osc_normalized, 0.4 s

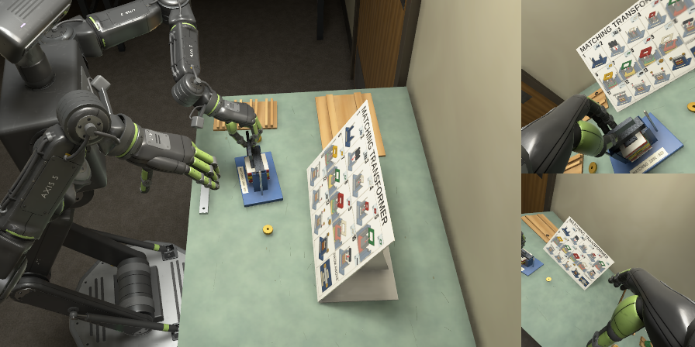R 287 -401 499, 0 0 -100, 100 0 0, 96, tips 15 -12 123, 21 106 124, 4 106 125, -13 107 122, -28 104 102. L 461 -20 151, 14 -11 -98, -98 15 -16, 4, tips 16 -37 124, 24 -56 125, 6 -55 125, -10 -43 56, -22 -41 51. Base. Camera 341 -1033 1234, 9 64 -77, 97 -22 -6

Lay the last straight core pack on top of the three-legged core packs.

[-0.002, 0.003, 0.001, 0.000, 0.000, 0.000, -1.00, 0.000, 0.000, 0.000, 0.000, 0.000, 0.000, 0.000, 0.000, 0.000, 0.000, 0.000, 0.000, 0.000, 0.000, 0.000, -0.002, -0.058, -0.129, -0.011, 0.002, 0.044, 1.00, 0.000, 0.000, 0.000, 0.000, 0.000, 0.000, 0.000, 0.000, 0.000, 0.000, 0.000, 0.000, 0.000, 0.000, 0.000, 0.000, 0.000, 0.000]
